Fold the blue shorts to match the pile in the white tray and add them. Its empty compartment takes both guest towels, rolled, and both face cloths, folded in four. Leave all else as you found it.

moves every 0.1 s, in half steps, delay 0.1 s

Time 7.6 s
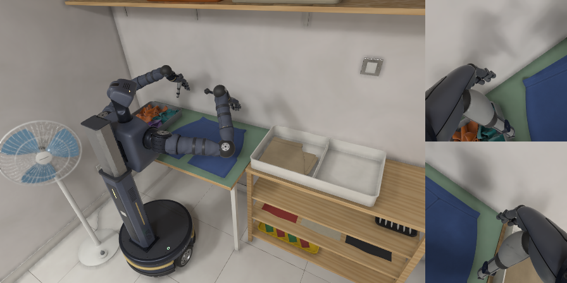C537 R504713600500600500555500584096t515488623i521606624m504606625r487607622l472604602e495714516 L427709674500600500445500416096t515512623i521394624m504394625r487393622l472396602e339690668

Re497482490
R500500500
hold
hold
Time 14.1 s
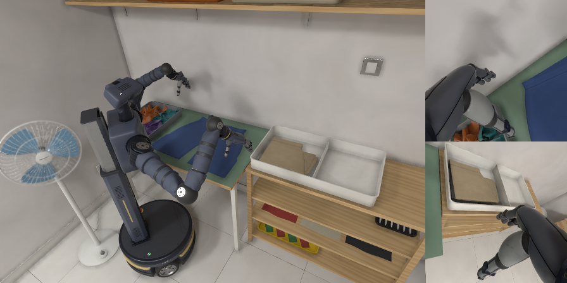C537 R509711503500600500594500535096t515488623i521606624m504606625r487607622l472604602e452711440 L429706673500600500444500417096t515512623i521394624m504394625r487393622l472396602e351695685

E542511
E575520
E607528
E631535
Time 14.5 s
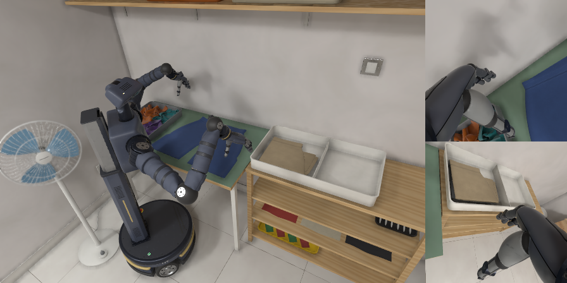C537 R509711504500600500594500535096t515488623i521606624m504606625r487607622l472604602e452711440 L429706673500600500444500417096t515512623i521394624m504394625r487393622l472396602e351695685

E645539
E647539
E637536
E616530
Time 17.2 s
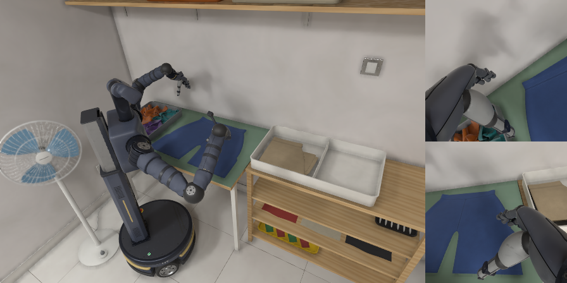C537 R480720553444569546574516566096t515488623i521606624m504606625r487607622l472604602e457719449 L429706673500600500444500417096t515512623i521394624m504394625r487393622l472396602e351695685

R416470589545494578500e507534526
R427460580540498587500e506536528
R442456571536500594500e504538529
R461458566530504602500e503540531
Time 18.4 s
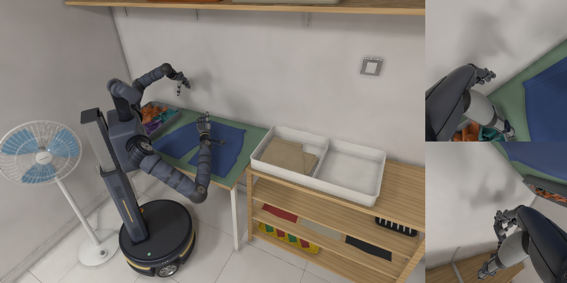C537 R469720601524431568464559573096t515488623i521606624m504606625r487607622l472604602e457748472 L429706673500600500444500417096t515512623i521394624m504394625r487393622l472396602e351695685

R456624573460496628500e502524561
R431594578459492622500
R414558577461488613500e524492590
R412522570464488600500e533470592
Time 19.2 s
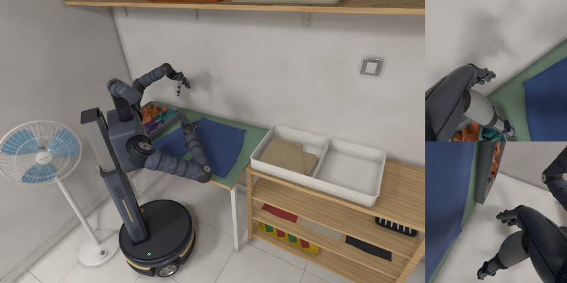C537 R439746628543541580415490551096t515488623i521606624m504606625r487607622l472604602e464745503 L429706673500600500444500417096t515512623i521394624m504394625r487393622l472396602e351695685

R401500510454500556500e512446577
R405502499453502547500e507448570
R411504492454504540500e502446567
R419506485454506534500e499452558
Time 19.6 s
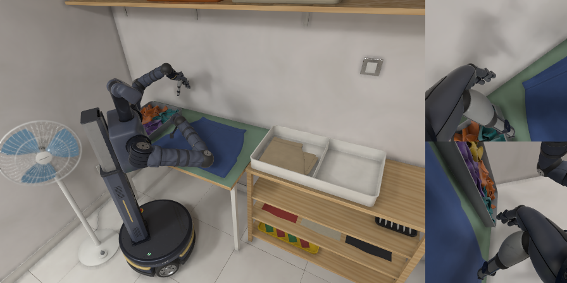C537 R414748629518581556423476559096t515488623i521606624m504606625r487607622l472604602e467730523 L429706673500600500444500417096t515512623i521394624m504394625r487393622l472396602e351695685

R427506479456506528500e495454553
R433506474458508523500e493454549
R443504474460510517500e492458545
R452506473464510512500e490466538
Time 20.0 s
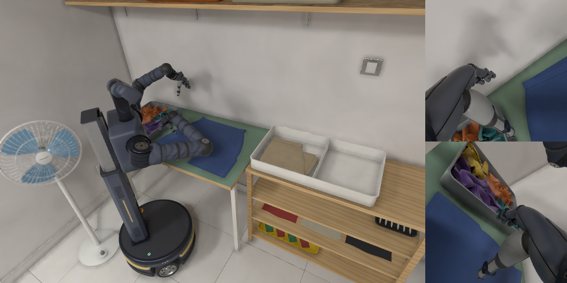C537 R401750623506595530430482570096t515488623i521606624m504606625r487607622l472604602e466723531 L429706673500600500444500417096t515512623i521394624m504394625r487393622l472396602e351695685

R461506475470508509500e489470532
R468504479474508507500e491474526
R474504481478508505500e492478522
R480502483483506502500
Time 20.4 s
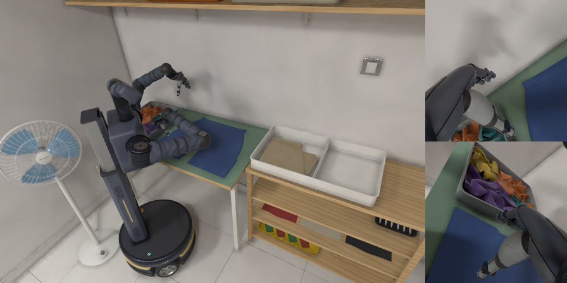C537 R392752618501600508436494577096t515488623i521606624m504606625r487607622l472604602e464716539 L429706673500600500444500417096t515512623i521394624m504394625r487393622l472396602e351695685

R487502487489504501500
R491500492492502501500
hold
R500498500500500500500
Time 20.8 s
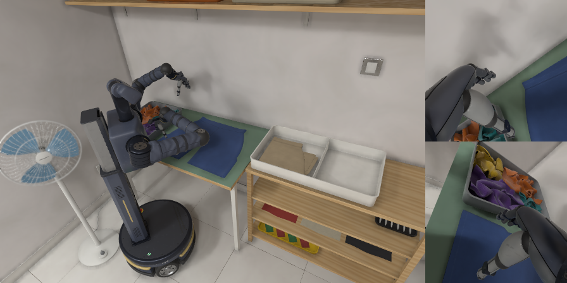C537 R390752615500600500438500579096t515488623i521606624m504606625r487607622l472604602e462714542 L429706673500600500444500417096t515512623i521394624m504394625r487393622l472396602e351695685

hold
hold
R497500500t500502501i500498501m500498500r500498500l500498501e502488501 L507512504500504500500t500498501i500502501m500502500r500503500l500502501
R496502502t500510501i500490501m500489500r500489500l500492504e499482504 L515528510500510500500t500490501i500510501m500511500r500511500l500508504
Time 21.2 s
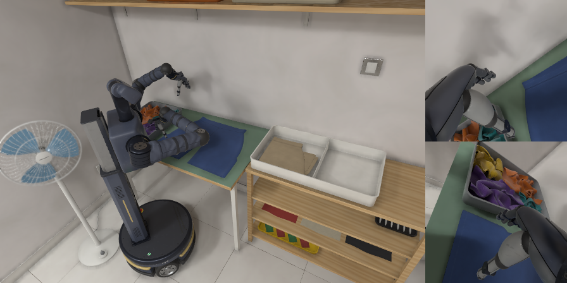C537 R390752615500600500438500579096t515488623i521606624m504606625r487607622l472604602e462714542 L429707673500600500443501418096t515512623i521394624m504394625r487393622l472396602e351695685

R492504504t500511501i500489501m500488500r500488500l500492504e496488507 L521542515500516500500t500489501i500511501m500512500r500512500l500508504
R489504504t500513500i500488500m500488500r500489500 L526552516500520500500t500487500i500512500m500512500r500512500
R487506503t500512500i500489500m500488500r500488500l501494503 L529556518500522500500t500488500i500511500m500512500r500512500l501506503
R488506505t500513500i500488500m500488500r500488500l501488503 L529556518500522500500t500487500i500512500m500512500r500512500l501512503
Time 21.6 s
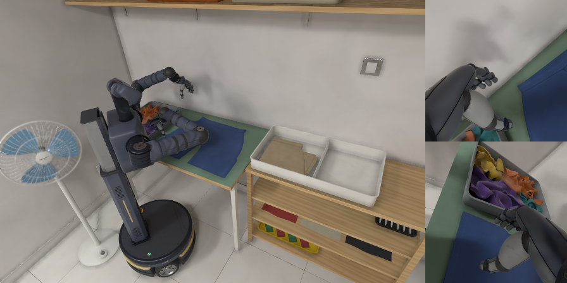C537 R387753616500600500438500579072t515504624i521590625m504591625r488591622l472595607e462711543 L435718677500600500432500427071t515496624i521410625m504409625r488410622l472405607e347699685

R486510504t500514500i500488500m500488500r500488500l500487502 L527558517500520500500t500486500i500512500m500512500r500512500l500513502
R486510504t500502500i500501500m500500499r500495500l500492501 L524558517500520497500t500498500i500499500m500500499r500505500l500508501
R486512504t500511499i500496499m500498499r500495500l500495500 L524556517500522497500t500489499i500504500m500502500r500504500l500505500
R485514503t500501500i500496500m500496500l500497500 L524558517500522500500t500499500i500504500m500504500r500503500
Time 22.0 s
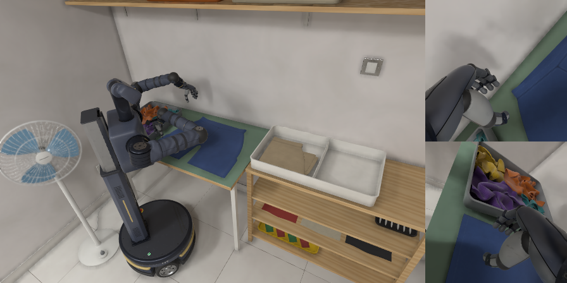C537 R385755617500600500438500579055t515513624i521583626m504583625r488581622l472583609e460712545 L440729680500600500422500437054t515487624i521417626m504417625r488420622l472417609e345701685

R485514503t500503500i500495500m500496501r500496500l500496500 L524558517500520500500t500497500i500505500m500505501l500504500
R485514503i500497500m500496500 L523558516501520498500i500503500m500505500r500502500
R483516504t500510499i500495500 L520558517501520498500t501488498i500506499m500502499
R483518504t501522496i500489499m500495499 L520558517498520499500t499500500i500501500m500501500
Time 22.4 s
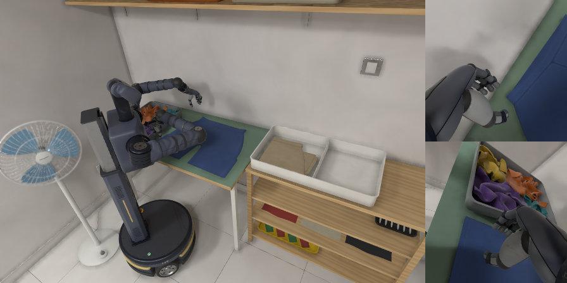C537 R382758618500600500438500579046t515517624i521577625m504578625r488577622l472579609e458714547 L445742684500600500413500450045t515483624i521423626m504423625r488423622l473421609e345703685

R483518504t500504500i500498500m500498500 L520560517498520499500t500502500m500501500
R483520504t500491501i500504500m500500501e485528509 L520560517500518500500i500498500
R482526503e482546506 L519560515501516498500
R481528505i500503500e479556503 L517560514501516498500
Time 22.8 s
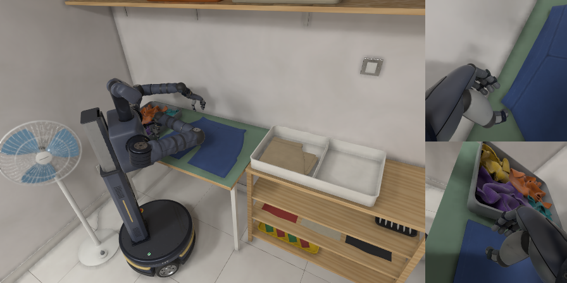C537 R377763619500600500438500579041t515520624i521575625m504576625r488577622l472579609e455720550 L450756688500600500406500465043t515482624i521424625m504424625r488423622l472421609e347707685

R479530503e475560502 L516560516500516500500
R479530503e473556501 L516558516500516500500
R485526503e477546499 L511548512500514500500
R490518502e483532499 L508532506501508498500
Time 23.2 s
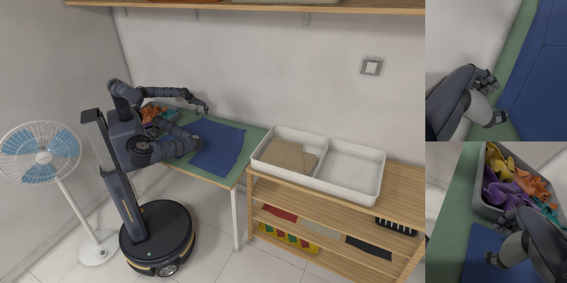C537 R373769620500600500438500579044t515518624i521576625m504577626r488577622l472579609e449732550 L453769691499600500403499476044t515483624i521424625m504424625r488423622l472421609e350710685

R494510501 L503516503501504498500
hold
R498500499
hold
hold
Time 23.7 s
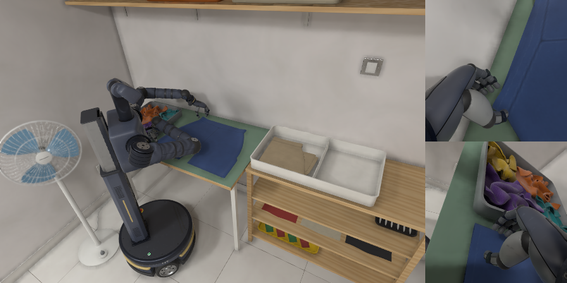C537 R372771620500600500438500579044t515518624i521576625m504577626r488577622l472579609e448734550 L454771691500600500403500478044t515483624i521424625m504424625r488423622l472421609e351711685

R500504500e497510497 L500504500
R500508500e491522495 L498508499
R499514502e489526494 L498514499
R497518500e488528493 L496518499
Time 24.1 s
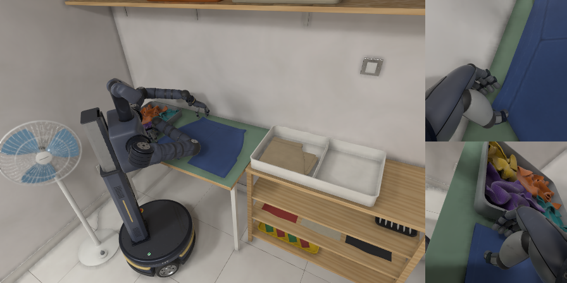C537 R372772620500600500438500579044t515518624i521576625m504577626r488577622l472579609e447736550 L454772691500600500403500478044t515483624i521424625m504424625r488423622l472421609e351711685

R496520499e488528493 L496520499
R497518500e486526491 L496518499498500499500e500498503
R497514500e489524491 L497514500
R498510499503502500500e489522491 L499510502
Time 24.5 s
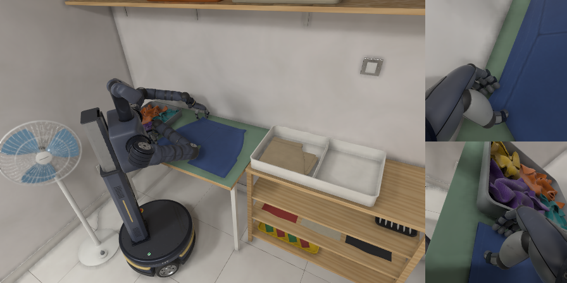C537 R372776620500600500438500579044t515518624i521576625m504577626r488577622l472579609e445742548 L453776691500600500403500478044t515483624i521424625m504424625r488423622l472421609e351712685

Re494514495 L498506499
R500500500500500500500
hold
R500500500
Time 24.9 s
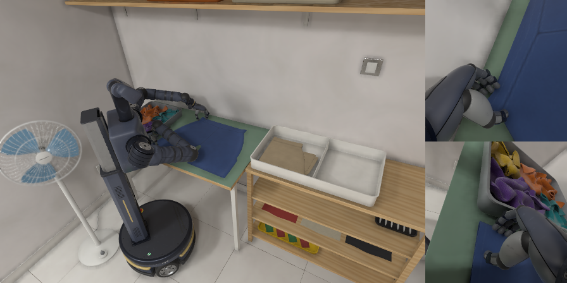C537 R371777620500600500439500579044t515518624i521576625m504577626r488577622l472579609e443745547 L453777691501600500403500478044t515483624i521424625m504424625r488423622l472421609e350712685

hold
R500502500 L500502500
R500506500
R498506499 L501502498
R500506500 L501502498
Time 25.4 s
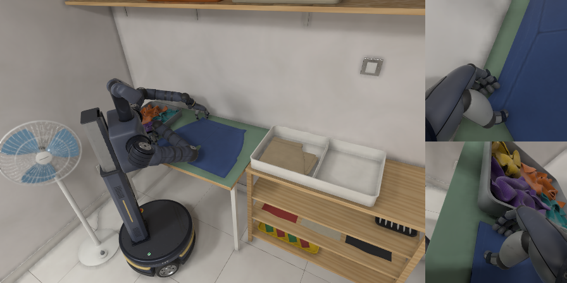C537 R371778620500600500439500579044t515518624i521576625m504577626r488577622l472579609e443746547 L453777691501600500403500478044t515483624i521424625m504424625r488423622l472421609e351712685

R500506500
R500506500 L498502499
R501506498 L498504499
hold
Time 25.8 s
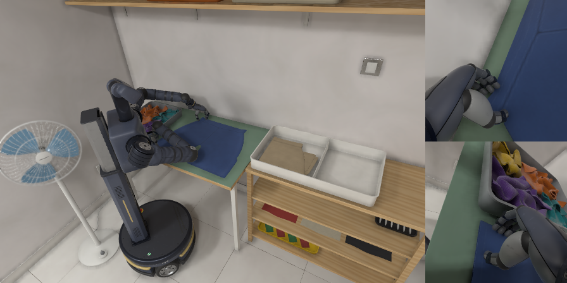C537 R371779620500600501439499579044t515517624i521576625m504576625r488577622l472579609e443746547 L453778691501600500403500478044t515483624i521424625m504424625r488423622l472421609e351712685

hold
R500506500
Rt499500500
Lm500499500
hold
Rt500500501 L502504501
L502506501
L500506500
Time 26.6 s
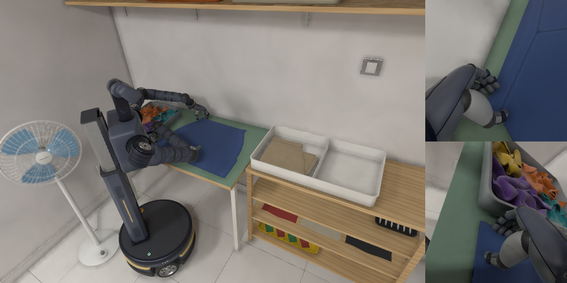C537 R371779620500600501439500579044t515517624i521576625m504576625r488577622l472579609e443746547 L453778691501600500403501478044t515483624i521424625m504423625r488423622l472421609e351712685

Li500500501
Rm500500499 L500508500
Lt500499501m500500501
hold
Li501499500
R503508500t500500499m500500501 Li501498500m500500499
Rt501500499 Lt499499500
